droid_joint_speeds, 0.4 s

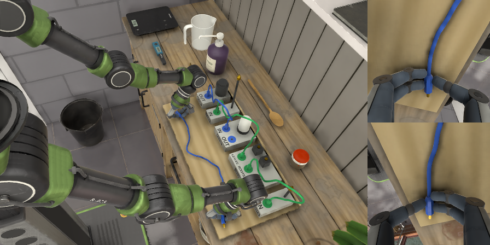R joints 4 27 45 4 -112 8, 528 -245 20, -2 -3 -100, 98 -19 -1, 8, tips 0 -13 129, 12 12 131, -12 14 131. L joints 5 31 39 6 -110 10, 539 251 19, -2 2 -100, -97 -25 2, 9, tips 0 14 129, 12 -12 131, -12 -13 131. Torso joints 840. Base. Camera 259 -512 1099, 21 54 -81, 94 -35 2

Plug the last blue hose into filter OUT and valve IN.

[0.06, -0.58, 1.15, 0.27, 0.10, 0.36, 1.00, 0.000, 0.000, 0.000, 0.000, 0.000, 0.000, 0.000, 0.000, 0.000, 0.07, -0.59, 1.22, 0.30, -0.04, 0.36, 1.00, 0.000, 0.000, 0.000, 0.000, 0.000, 0.000, 0.000, 0.000, 0.000, 0.000, 0.000, 0.000, 0.000]
